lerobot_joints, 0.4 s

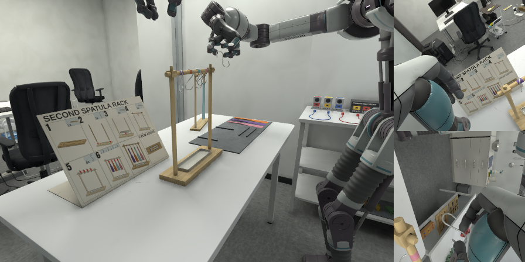R joints 91 24 -78 94 127 -66 -135, 588 195 435, 20 79 -58, -98 11 -18, 10, tips 24 35 134, 26 77 136, 9 54 82. L joints 104 78 -76 95 90 -71 4, 670 529 533, -2 0 -100, -97 25 2, 38, tips 21 -29 153, 29 -87 154, 6 -87 154. Torso joints 552. Base. Camera 420 1089 420, 27 -91 -30, -96 -28 -1
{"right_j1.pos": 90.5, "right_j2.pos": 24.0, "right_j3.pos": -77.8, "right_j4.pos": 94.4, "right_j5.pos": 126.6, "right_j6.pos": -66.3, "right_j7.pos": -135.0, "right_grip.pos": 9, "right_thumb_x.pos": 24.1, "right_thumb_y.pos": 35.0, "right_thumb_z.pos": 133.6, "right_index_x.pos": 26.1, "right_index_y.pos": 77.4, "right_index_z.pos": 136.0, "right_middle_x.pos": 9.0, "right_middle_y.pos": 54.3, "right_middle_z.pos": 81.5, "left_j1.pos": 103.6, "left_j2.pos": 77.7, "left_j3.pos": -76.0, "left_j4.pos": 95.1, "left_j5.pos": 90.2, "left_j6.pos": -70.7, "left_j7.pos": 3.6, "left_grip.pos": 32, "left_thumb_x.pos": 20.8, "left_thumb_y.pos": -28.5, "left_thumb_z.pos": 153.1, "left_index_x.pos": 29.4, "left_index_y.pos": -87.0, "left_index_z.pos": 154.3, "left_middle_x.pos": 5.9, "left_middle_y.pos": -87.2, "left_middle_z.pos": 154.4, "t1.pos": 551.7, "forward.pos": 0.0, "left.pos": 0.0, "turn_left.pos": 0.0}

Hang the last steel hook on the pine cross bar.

{"right_j1.pos": 87.2, "right_j2.pos": 21.0, "right_j3.pos": -75.1, "right_j4.pos": 85.7, "right_j5.pos": 129.6, "right_j6.pos": -75.9, "right_j7.pos": -149.4, "right_grip.pos": 0, "right_thumb_x.pos": 24.2, "right_thumb_y.pos": 38.3, "right_thumb_z.pos": 132.3, "right_index_x.pos": 27.3, "right_index_y.pos": 73.2, "right_index_z.pos": 134.5, "right_middle_x.pos": 8.9, "right_middle_y.pos": 54.3, "right_middle_z.pos": 81.4, "left_j1.pos": 103.6, "left_j2.pos": 77.8, "left_j3.pos": -76.0, "left_j4.pos": 95.1, "left_j5.pos": 90.3, "left_j6.pos": -70.7, "left_j7.pos": 3.6, "left_grip.pos": 33, "left_thumb_x.pos": 20.9, "left_thumb_y.pos": -28.9, "left_thumb_z.pos": 153.2, "left_index_x.pos": 29.4, "left_index_y.pos": -86.9, "left_index_z.pos": 154.3, "left_middle_x.pos": 6.0, "left_middle_y.pos": -87.2, "left_middle_z.pos": 154.3, "t1.pos": 551.5, "forward.pos": 0.0, "left.pos": 0.2, "turn_left.pos": 0.0}
